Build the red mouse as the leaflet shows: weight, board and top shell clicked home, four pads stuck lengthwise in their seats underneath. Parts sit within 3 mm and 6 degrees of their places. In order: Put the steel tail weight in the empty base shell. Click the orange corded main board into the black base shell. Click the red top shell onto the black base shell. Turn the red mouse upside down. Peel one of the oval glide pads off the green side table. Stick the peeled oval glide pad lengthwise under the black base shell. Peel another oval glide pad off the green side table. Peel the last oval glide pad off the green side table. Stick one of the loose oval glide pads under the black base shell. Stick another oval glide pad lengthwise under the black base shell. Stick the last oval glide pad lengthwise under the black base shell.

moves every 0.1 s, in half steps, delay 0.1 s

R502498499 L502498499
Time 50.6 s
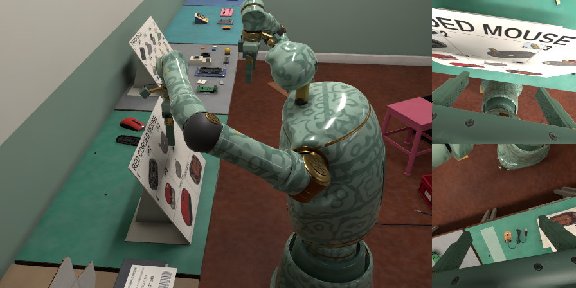C532 R532644603500600500481500402110e557626661 L471662532500600499518500598110e494620465

R504492498 L502492499e506488499
R506480498e518474496 L504478498501500502500e518466501
R506462499501500502500e528456494 L506458499e528448503
R506450499e527448493 L506446499e527442508
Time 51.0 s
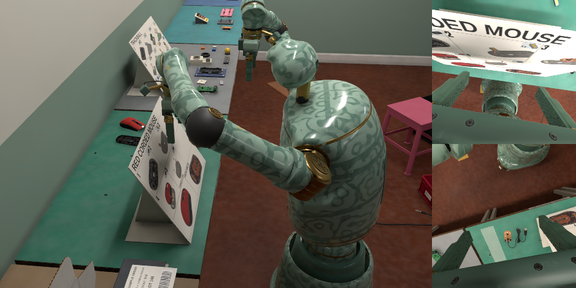C532 R532641603500600500481501402110e559623660 L471659532500600500518500598110e496616465

R502450499e523446492 L504448500e526444509
R500458500e519452494 L500458500e518454507
R500460500e515456495 L497462499e514460507
R498462501e515456495 L500464500e514462507
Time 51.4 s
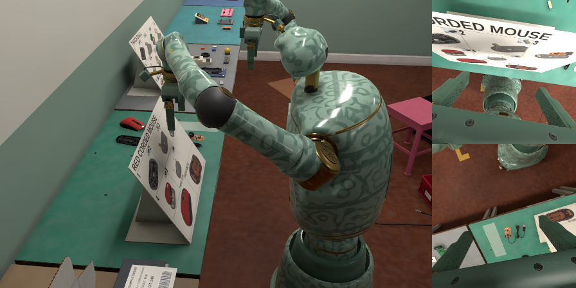C532 R533631603500600501481501402110e564612659 L472649532500600500518500598110e501604466

R498468501e514460496 L498470501e511466506
R498484501500500500500e506474499 L497486499500500500500e504478505
Re503490501
L498502501
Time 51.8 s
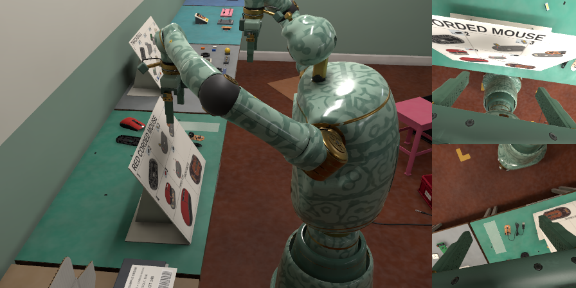C532 R532625603500600501481501402110e567604658 L471644532500600500518500598110e503597468

R500498500 L500500500500500500500
R502498499500500500500
R502498499
B501497503
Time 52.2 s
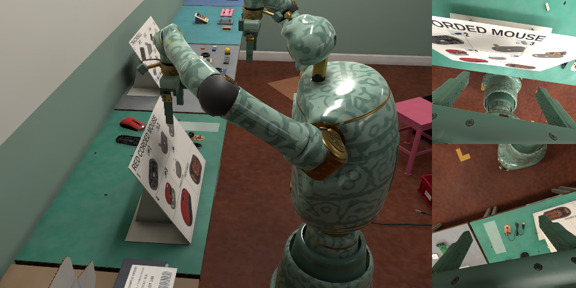C532 R532625603500600501481501402110e567604658 L471644532500600500518500598110e503597468

B502489509
B504479517
B507470526
B509461533
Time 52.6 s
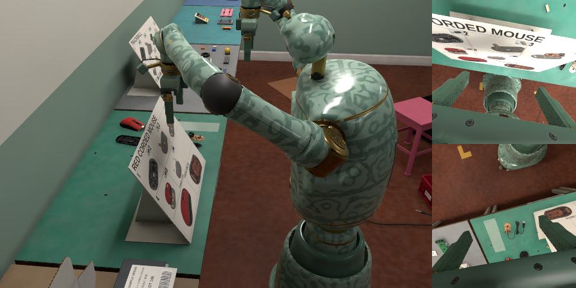C532 R529625607500600501485501401110e563603662 L471644533500600500515500599110e505597470

B511453540
B513448545
L501498502 B515442550
B515439552
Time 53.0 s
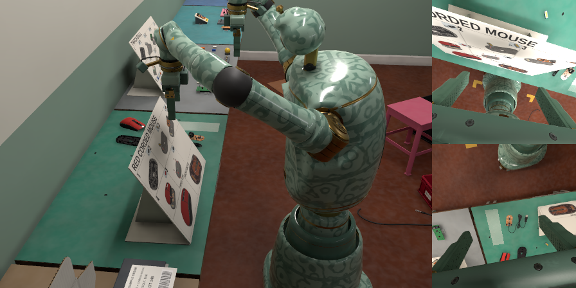C532 R518625619500600501498501400110e546603676 L470644539500600500502500600110e511597479

B516436555
B517435555
B516437554
B515439552
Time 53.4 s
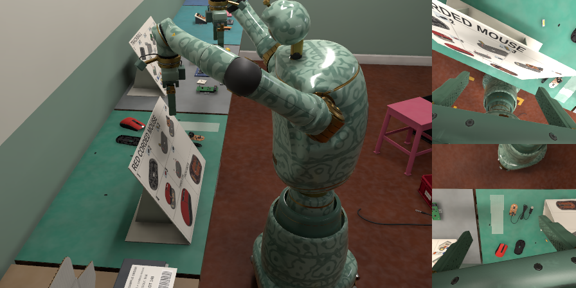C532 R501625632500600501514501401110e520603693 L467644545500600500486500599110e517597493

B514444547
B512450543
B510457537
B508466529
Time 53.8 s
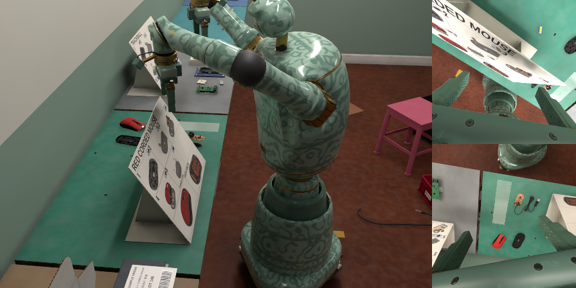C532 R486625641500600500528500404110e495603705 L464644550500600500472501596110e521597506

B506475521
B503484513
hold
hold
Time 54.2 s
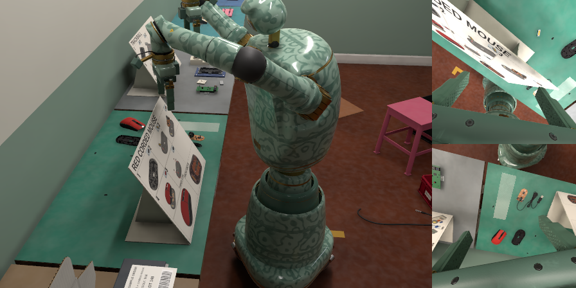C532 R479625644500600500533500406110e483603709 L462644552501600500467501594110e522597512

hold
hold
hold
hold
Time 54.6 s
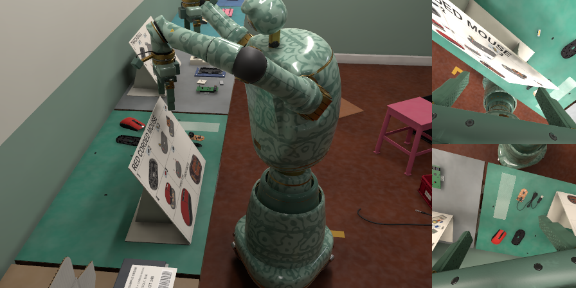C532 R479625644500600501533501406110e482603709 L462644552500600500467500594110e522597512

hold
R495508493500514500500 L516504486
R485520488500532500500 L531512471
R474534477500552500500 L552520450
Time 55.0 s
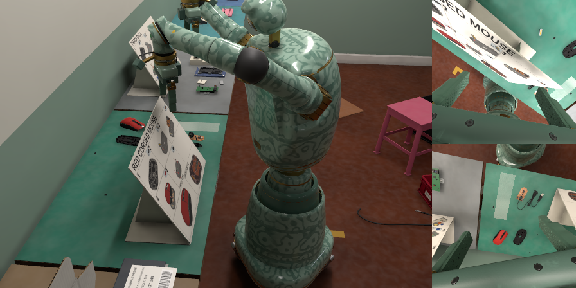C532 R478627643500600501526501403110e482604708 L465645550500600500467500594110e523597511

R467542470500566500491 L566524435
R463548468500574500500 L575528428
R463548470500576500490 L576528430
R463548470500576502500 L576528430
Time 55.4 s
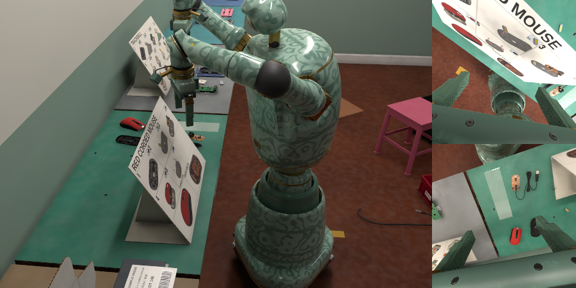C532 R471636637501600501476501403095e476609704 L479650536500600500467500594110e536601496

R463548470500576502493 L577528428
R463550468500578500500 L577528426
R461550467500578500493 L577528426
R461548469500576502500 L577530428
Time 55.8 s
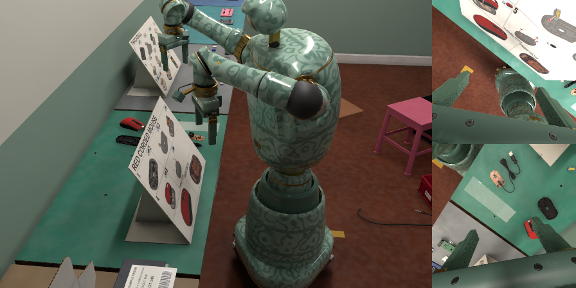C532 R462647630501600501426502433081e469615699 L495657521500600500467500594110e553608483

R463548470498576502494 L577530428
R463548470498576502500 L577528428
R463548470500576502493 L575528428
R461550469500576500500 L577530428
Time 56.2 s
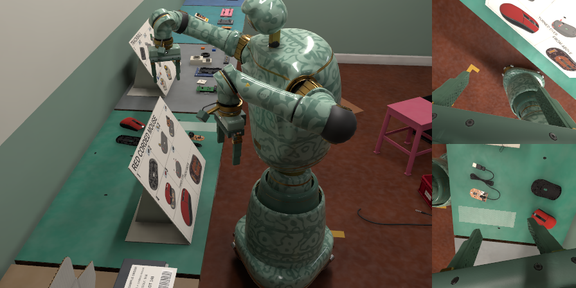C532 R454658623501600500401501484068e464623693 L512663506499600500467499594110e573620475

R461548469500576500493 L577530428
R463548470500576502500 L577528428
R463548470500576502494e484544468 L572526432
R461548469500576502500e486546468 L558522446
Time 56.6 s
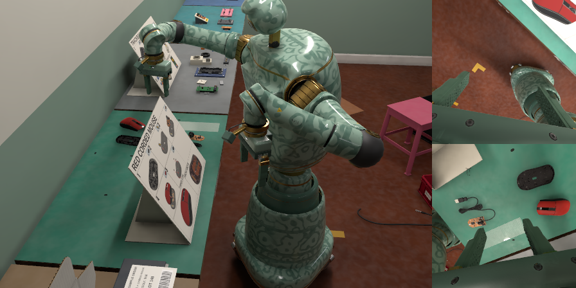C532 R445669616501600500409501541055e459631687 L528670490499600501467499594110e593638474

R461550469500576502493e488544464 L541516462e539528510
R461550469500576502500e490542465 L521508478
R461548469500576502494e491542459
R461548467500576500500
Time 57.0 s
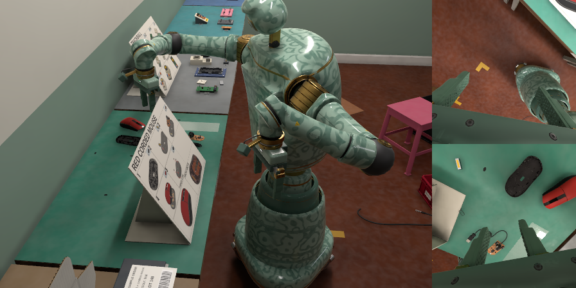C532 R437680608500600500446500584042e457640679 L535673484500600500467500594110e602646477

R464548466500576500500
R468544460502576502500
R473542453502578502500e498522445
R480538447500576502500e500516444
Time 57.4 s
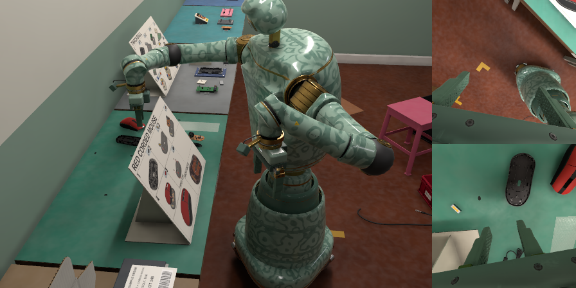C532 R429691600501600501501499600042e456649669 L535673483500600500467500594110e601646477

R486534442500576502500e503514440
R495526437500576502500e505506436
R502520432500576502500e508506432
R506518432500574502500e512504433
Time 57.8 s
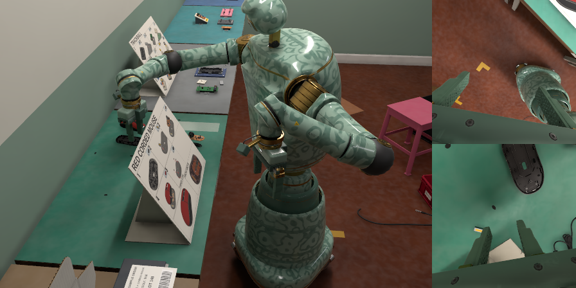C532 R427698587501600501556499583042e456652655 L535673483500600500467500594110e601646477

R507520438500570502500e513506437
R505522452500548502500e514510451
R503526470500522500500e510510469
R502516486498508500500e506504487
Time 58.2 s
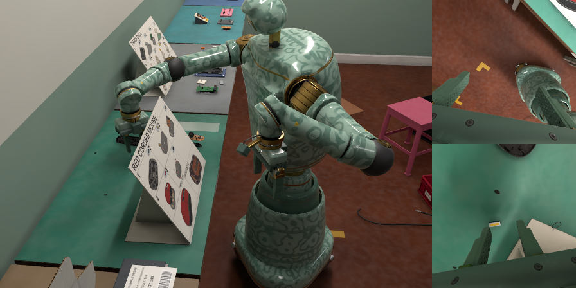C532 R428703575500600501585499553042e459653642 L535673483500600500467500594110e601646477

R500504496
hold
hold
R495510493500500502497
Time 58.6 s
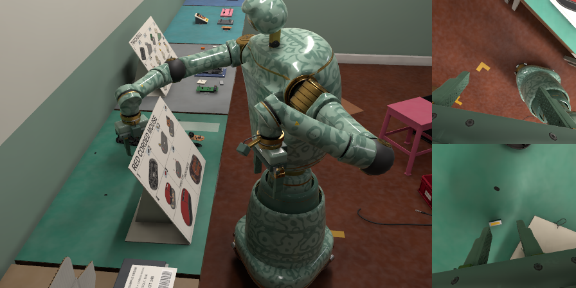C532 R428705574500600500586500551042e460654640 L535673483500600500467500594110e601645477

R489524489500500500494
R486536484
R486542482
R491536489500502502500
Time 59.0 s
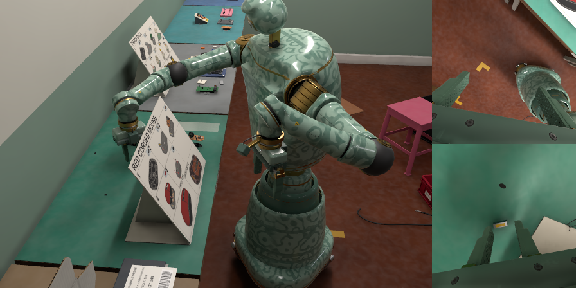C532 R426711571501600500586499551036e462655635 L535673483500600500467500594110e601646477

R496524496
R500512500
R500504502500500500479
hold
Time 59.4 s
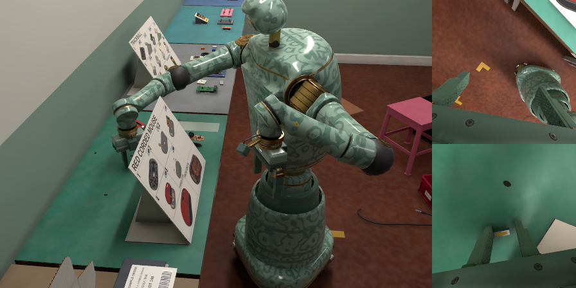C532 R425715570500600500587500550036e464658632 L535673483500600500467500594110e601646477

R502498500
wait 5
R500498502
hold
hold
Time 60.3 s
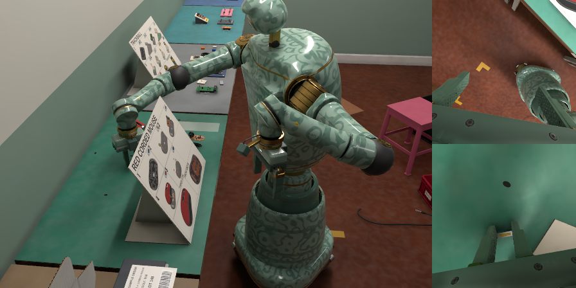C532 R425715570500600500587500550025e464658632 L535673483500600500467500594110e601646477

hold
R502478500500496500500
R502458504500492500500
R501440524500478502500
R503434547500464500500
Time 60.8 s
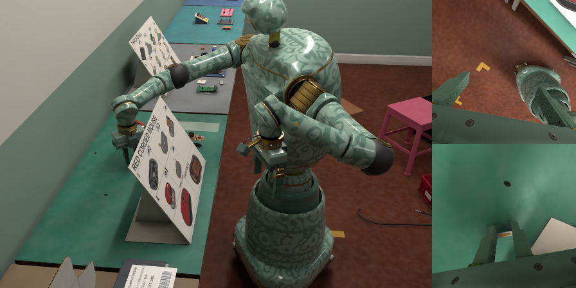C532 R425711570500600500585500553025e463656633 L535673483500600500467500594110e601646477

R504450573500458498500 L502498502
R506470593500454498500
R508486604500454498500
R508496604500456498500
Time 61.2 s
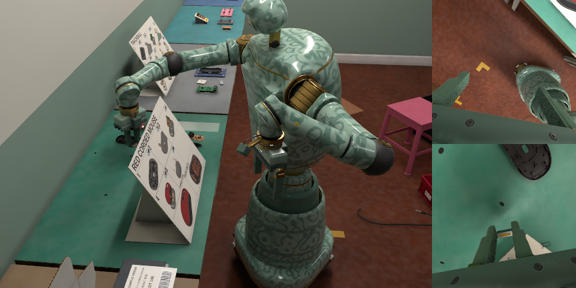C532 R425701585499600500565501576025e457650652 L535673483500600500467500594110e602646477

R507510599500456498500
R508524587500458498500
R506534557502468500500
R503536525502482500500
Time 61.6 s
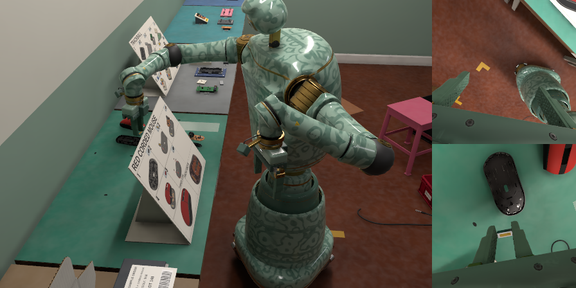C532 R427703606500600500538500593025e456650673 L535673483500600500467500594110e602646477

R501524506500492500500
R500508502500498500500
hold
hold
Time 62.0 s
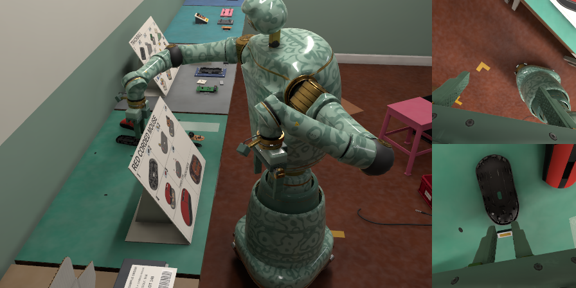C532 R427708609500600500529500596025e457653676 L535673483500600500467500594110e602646477

R498510504
R495520506
R495522506
R498518502
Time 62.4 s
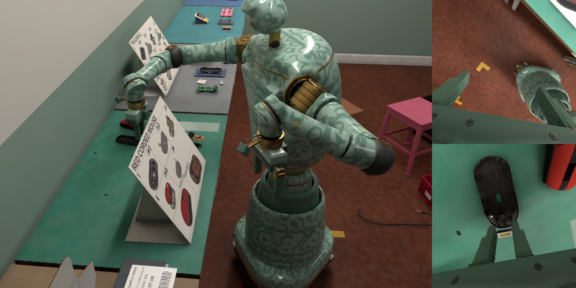C532 R426710610500600500530500596025e457654676 L535673483500600500467500594110e602646477

R500516502
R502512502
R500506500
hold
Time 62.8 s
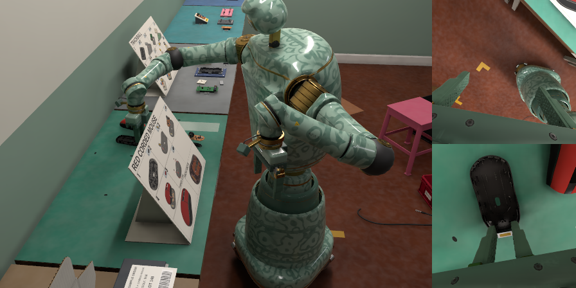C532 R426714610500600500530500596025e457656676 L535673483500600500467500594110e602646477

R500500500
hold
R502500500500500500510
R502500500500500500509
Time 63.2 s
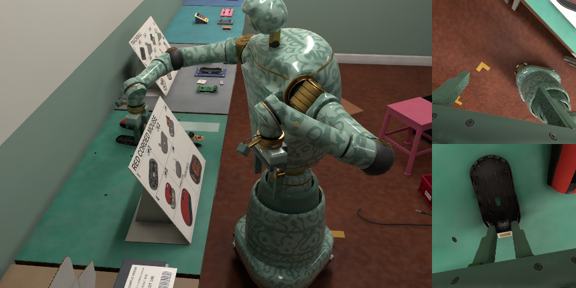C532 R426714610500600500530500596027e457656676 L535673483500600500467500594110e602646477

hold
R500498502
hold
R500490500
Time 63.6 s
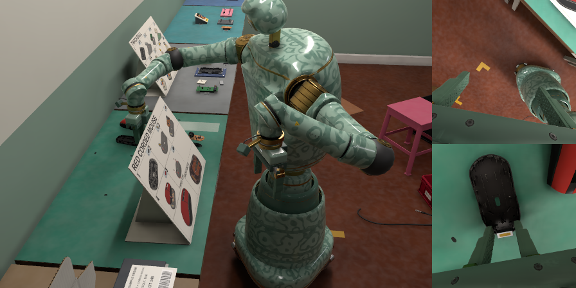C532 R426714610500600500530500596034e457656676 L535673483500600500467500594110e602646477

R500484500
R502486500
R502494500500500500466
hold
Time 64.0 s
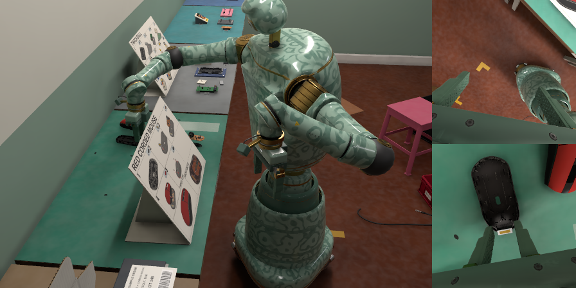C532 R426712610500600500530500596034e457655676 L535673483500600500467500594110e602646477

hold
hold
R500500500
R500508500
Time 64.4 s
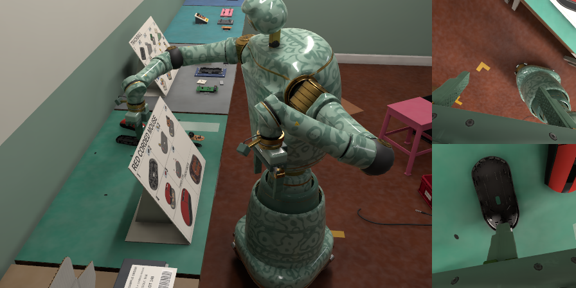C532 R426712610500600500530500596000e457655676 L535673483500600500467500594110e602646477

R502518500
R502520502
R502522502
R502524502
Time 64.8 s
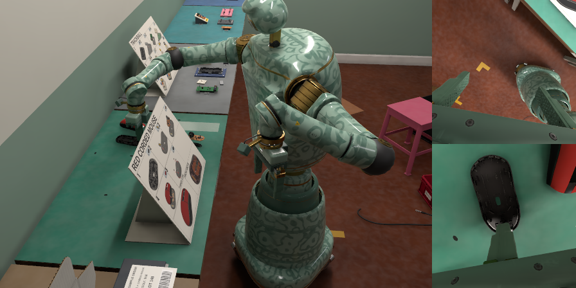C532 R426714610499600500530500596000e457656676 L535672484500600500467500594110e602646477

hold
hold
R500508502
R500492502
R500476502
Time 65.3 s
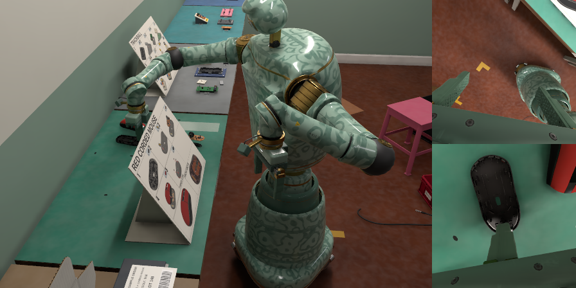C532 R426713610500600501530500596000e457656676 L535673483500600500467500594110e602646477

R502464500
R502474500
hold
hold
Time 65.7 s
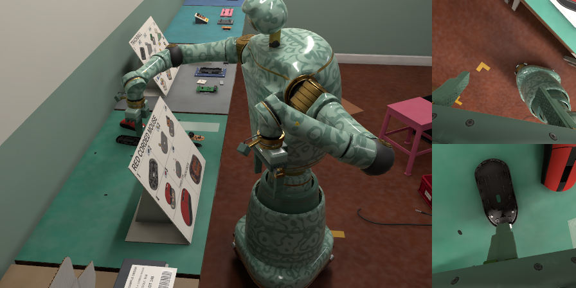C532 R426708610500600500530500596000e457653676 L535673483500600500467500594110e602646477

hold
R506496499500500500540
R510496497
R508496499
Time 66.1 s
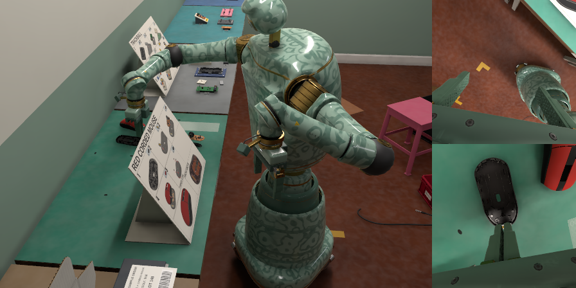C532 R426708610500600500530500596018e457653676 L535673483500600500467500594110e602646477

hold
hold
hold
R504514498500502500497e502518498
R506526497500506500494
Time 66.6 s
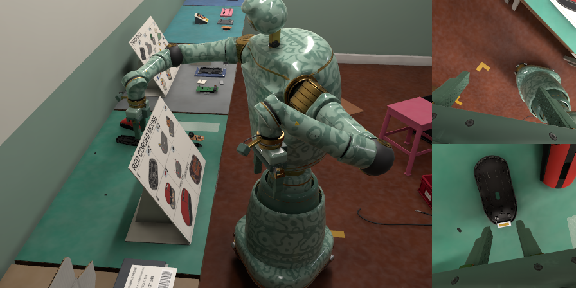C532 R427708610500600500530500596040e457652677 L535673483500600500467500594110e602646477

R504528496
R502522498
R502512500
R502504502500500500481
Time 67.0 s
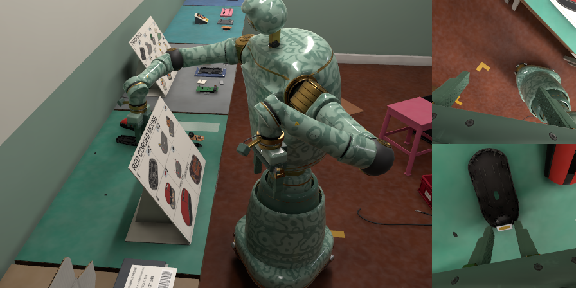C532 R428713609500600500532500595034e458657676 L535673483500600500467500594110e602646477

hold
hold
hold
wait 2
R498488502500498500500
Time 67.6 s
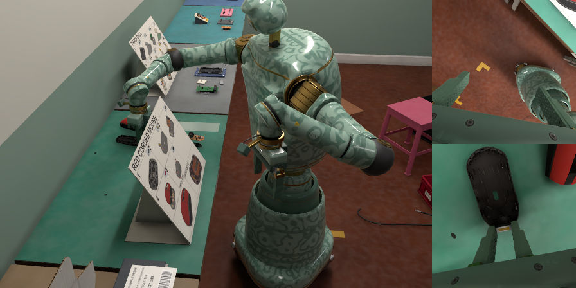C532 R428714609500600500532500595025e458657676 L535673483500600500467500594110e602646477

R496478502
R494476503500496500500
R489480505
R492486503
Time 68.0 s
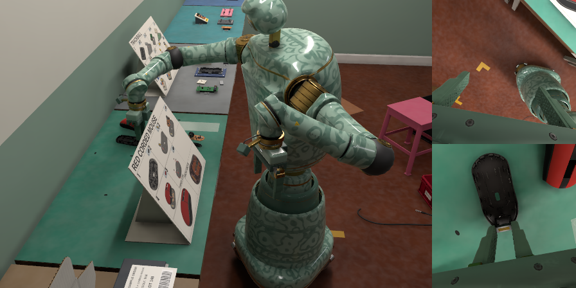C532 R427710609500600500530500595025e457655676 L535673483500600500467500594110e602646477

hold
hold
hold
R500512500
R500522500
